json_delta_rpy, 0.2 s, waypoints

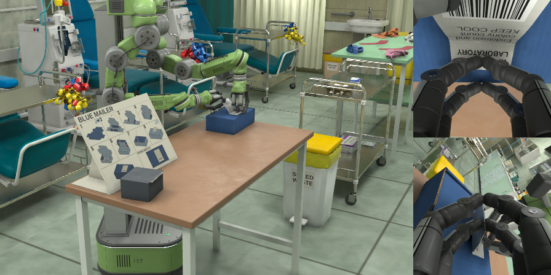R 412 -18 136, 75 64 -14, 42 -31 85, 0, tips 18 -5 146, 18 8 146, -18 7 147, -18 -8 147. L 509 -50 91, 5 -3 -100, 49 87 0, 0, tips 19 6 146, 18 -7 146, -18 -7 146, -18 6 146. Base. Camera 331 -2543 794, 0 95 -32, 100 0 0

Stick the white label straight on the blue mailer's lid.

{"right": {"position": {"x": 0.4, "y": -0.2, "z": 0.9}, "rotation": {"roll": 0.9, "pitch": 1.4, "yaw": 0.0}, "thumb": {"thumb_x": 0.0, "thumb_y": 2.7, "thumb_z": -1.3}, "index": {"index_x": 0.0, "index_y": -3.8, "index_z": -1.5}, "middle": {"middle_x": 0.0, "middle_y": -6.3, "middle_z": -2.2}, "ring": {"ring_x": 0.0, "ring_y": 5.7, "ring_z": -2.5}}, "left": {"position": {"x": -0.6, "y": 0.7, "z": -12.7}, "rotation": {"roll": 0.1, "pitch": 0.3, "yaw": 0.7}, "thumb": {"thumb_x": -0.1, "thumb_y": -9.9, "thumb_z": -3.9}, "index": {"index_x": 0.0, "index_y": 13.9, "index_z": -5.9}, "middle": {"middle_x": 0.0, "middle_y": 13.0, "middle_z": -6.0}, "ring": {"ring_x": 0.0, "ring_y": -13.0, "ring_z": -6.0}}, "base": {"forward": -0.2, "left": 0.3, "turn_left": 0.0}}
